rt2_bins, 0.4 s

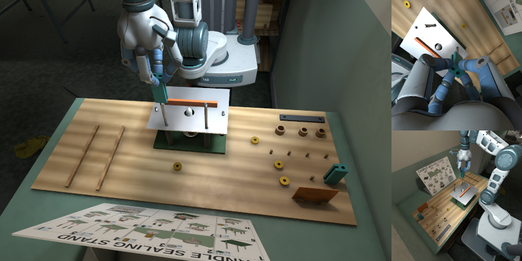R 498 -113 1160, 0 0 -100, -6 -100 0, 25, tips 0 -21 157, 18 0 157, 0 23 157, -18 0 157. Base. Camera 927 31 1500, -61 -9 -78, -7 100 -6

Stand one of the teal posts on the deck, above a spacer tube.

0 128 128 121 128 128 128 239 128 128 128 129 128 129 129 128 128 128 128 128 128 128 128
